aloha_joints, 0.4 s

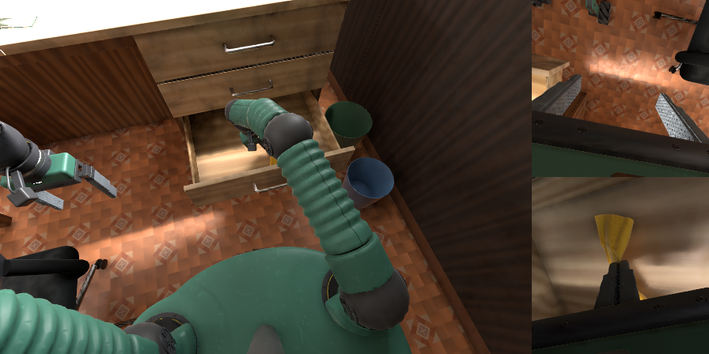R joints -13 68 2 63 -30 58 29, 609 -164 510, 2 -40 -91, -5 91 -41, 3. L joints 19 10 -3 107 1 63 -23, 412 342 774, 0 0 -100, 0 100 0, 110. Torso joints 346. Base. Head -14 63. Camera 95 -14 1312, 44 -11 -89, -25 -97 0
[0.339, 0.167, -0.057, 1.874, 0.011, 1.100, -0.400, 1.00, -0.231, 1.195, 0.037, 1.091, -0.532, 1.008, 0.513, 0.02, 0.346, 0.000, 0.000, 0.000, -0.252, 1.099]

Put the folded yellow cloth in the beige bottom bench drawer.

[0.339, 0.167, -0.057, 1.874, 0.012, 1.100, -0.400, 1.00, -0.306, 1.299, 0.050, 0.969, -0.528, 1.053, 0.572, 0.04, 0.346, 0.000, 0.000, 0.000, -0.254, 1.099]
